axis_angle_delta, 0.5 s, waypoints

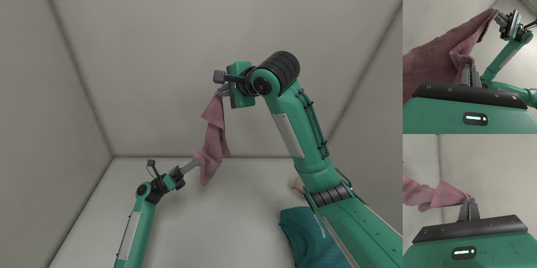R 658 -64 1421, 78 40 -48, 47 14 87, 4. L 593 20 1180, 31 -83 47, -83 0 55, 3. Base. Head 0 35. Camera 143 0 1628, 81 0 -58, 0 -100 0

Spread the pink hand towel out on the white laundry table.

right position: 2.0 0.1 -4.2; rotation: 0.36 0.93 0.02 6.0; gripper: 0.0
left position: -2.9 1.7 5.1; rotation: -0.01 1.00 0.00 21.4; gripper: 0.0
base: 0.0 0.0 0.0
head: 0.0 0.1
